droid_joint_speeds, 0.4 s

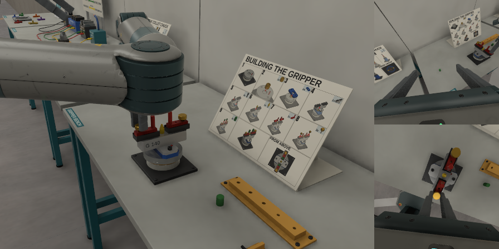R joints 86 38 -85 116 -92 93 63, 534 -152 952, 0 0 -100, 25 -97 0, 23. L joints 53 71 -7 144 -94 93 40, 481 332 1194, 71 -24 -66, -36 -93 -4, 128. Torso joints 701. Base. Camera 229 -941 1353, 45 78 -43, 87 -50 0

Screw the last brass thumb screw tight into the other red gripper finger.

[-0.02, 0.00, 0.03, 0.00, -0.01, 0.02, 2.08, 1.00, 0.01, 0.00, 0.00, 0.00, 0.00, 0.00, 0.00, 0.00, -0.001, 0.000, 0.000, 0.000]
